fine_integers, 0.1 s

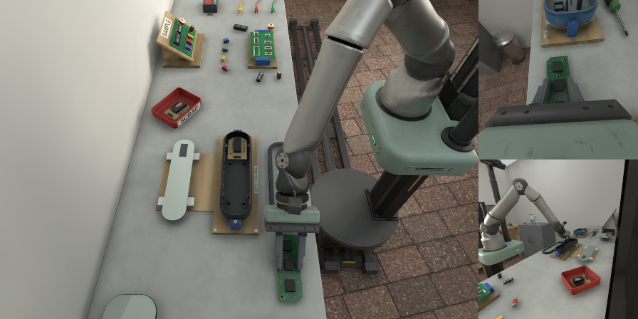R 426 496 25, 1 75 -66, 100 -1 0, 34. Camera 533 724 709, 1 -59 -81, -100 -2 0
42575,49582,2485,-17254,-17075,-7866,3385

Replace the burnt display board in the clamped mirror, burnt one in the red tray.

42576,49579,2489,-17259,-17075,-7871,1385
